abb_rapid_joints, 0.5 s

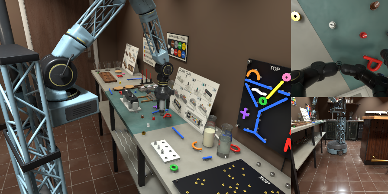R joints 9 39 -2 120 6 20 -56, 603 -98 986, 0 1 -100, 76 65 1, 4, tips 0 -15 158, 30 94 176, 0 12 160, -30 95 176. Torso joints 682. Base. Camera -241 -886 1554, 62 69 -37, 74 -67 0
MoveAbsJ [8.6,39.4,-2.2,120.3,5.6,20.2,-56.1], vmax, fine, tool0;
g_MoveTo 4.5;
Set_thumb [0.0,-15.4,157.7];
Set_index [30.3,94.4,176.2];
Set_middle [0.0,12.3,160.0];
Set_ring [-30.3,95.3,175.7];
Set_torso [681.9];
Set_base [0.0,0.0,0.0];

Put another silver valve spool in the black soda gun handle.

MoveAbsJ [-9.6,40.3,-7.0,113.7,11.6,26.0,-33.5], vmax, fine, tool0;
g_MoveTo 0.0;
Set_thumb [0.0,-12.4,156.1];
Set_index [30.3,94.1,176.3];
Set_middle [0.0,7.3,157.5];
Set_ring [-30.3,94.9,175.9];
Set_base [0.1,0.0,0.0];
